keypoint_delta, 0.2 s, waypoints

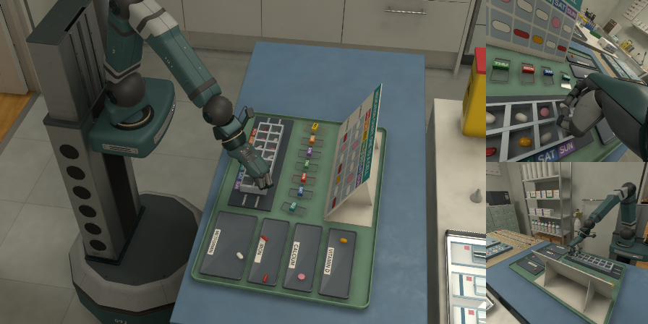R 5 1244 1172, 11 99 9, 59 0 -81, 1, tips 18 34 106, 19 55 108, 6 44 68. Base. Camera 1275, -2 70 71, 100 3 0

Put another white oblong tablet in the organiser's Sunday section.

R500500500498500503503500496t500498500i500502500m500500500 B500500500
